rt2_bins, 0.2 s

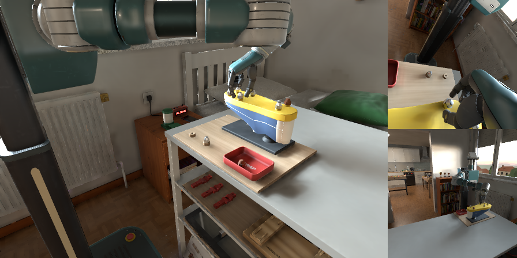R 507 -199 162, 0 1 -100, -82 57 1, 15, tips 14 26 124, 15 68 125, 7 44 74, -10 40 66, -21 39 60. Base. Camera -50 -673 397, 54 71 -45, 79 -62 -4

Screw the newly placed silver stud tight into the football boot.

0 128 128 128 128 127 185 237 128 134 128 128 123 128 128 128 128 128 128 128 128 128 128 128 128 128
